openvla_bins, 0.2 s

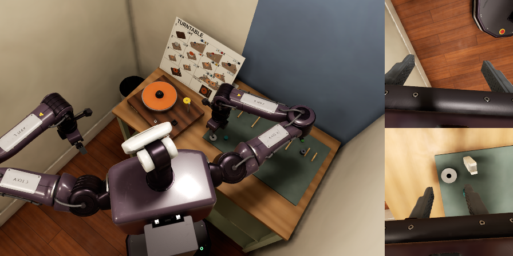R 108 8 1351, -6 47 88, 65 -66 39, 50. L -474 51 1193, -6 47 88, 54 76 -37, 110. Base. Camera 1293, 6 -47 -88

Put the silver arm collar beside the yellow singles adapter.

128 131 133 128 128 128 116 128 128 128 128 128 128 255 128 128 128
